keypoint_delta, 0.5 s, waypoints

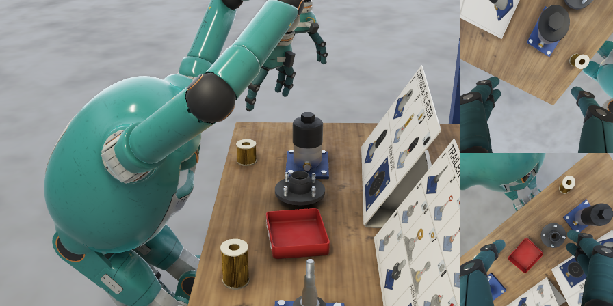R 62 561 1365, -18 97 17, 67 0 74, 100, tips 0 -60 146, 12 57 147, -12 57 147. L 175 600 1710, 0 100 0, -94 0 -35, 116, tips 0 67 147, 12 -67 148, -12 -67 148. Base. Camera 870, -2 46 89, 100 5 0

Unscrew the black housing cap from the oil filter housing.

R496553436497480619506479513t500511501i500488500m500488500 L504548406523501607481500388t500489501i500510501m500510501
